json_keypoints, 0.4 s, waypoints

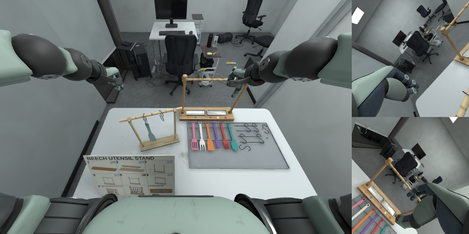R 491 -227 482, 9 -1 -100, 100 -1 9, 48, tips 13 9 104, 20 69 105, 5 70 105, -9 34 55. L 494 226 487, 9 0 -100, -100 -1 -9, 0, tips 12 -35 104, 20 -41 105, 5 -41 105, -9 -34 51. Base. Head 0 55. Camera 126 -1 807, 57 0 -82, 0 -100 0
{"right": {"points": [480.4, -225.9, 601.4, 457.5, -226.4, 478.7, 525.5, -226.9, 485.0], "thumb": [12.7, 8.6, 104.2], "index": [20.2, 69.1, 105.1], "middle": [5.3, 69.8, 105.2], "ring": [-8.8, 33.7, 55.0]}, "left": {"points": [482.6, 226.1, 606.0, 484.0, 226.1, 485.6, 503.9, 226.2, 487.5], "thumb": [11.6, -34.9, 103.7], "index": [19.6, -40.8, 105.2], "middle": [4.5, -41.3, 104.7], "ring": [-8.7, -34.4, 51.3]}, "base": [0.0, 0.0, 0.000], "head": [0.002, 0.960]}

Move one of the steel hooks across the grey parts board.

{"right": {"points": [479.7, -226.0, 601.6, 456.9, -226.6, 479.0, 524.8, -227.1, 485.3], "thumb": [12.8, 8.7, 104.2], "index": [20.1, 69.2, 105.1], "middle": [5.8, 70.2, 105.3], "ring": [-8.8, 33.7, 55.1]}, "left": {"points": [481.9, 225.9, 606.3, 483.3, 225.9, 485.9, 503.2, 226.0, 487.8], "thumb": [10.8, -37.9, 102.7], "index": [19.2, -39.3, 104.7], "middle": [4.5, -40.2, 104.1], "ring": [-8.7, -34.4, 51.4]}, "base": [33.2, -100.0, 0.000]}
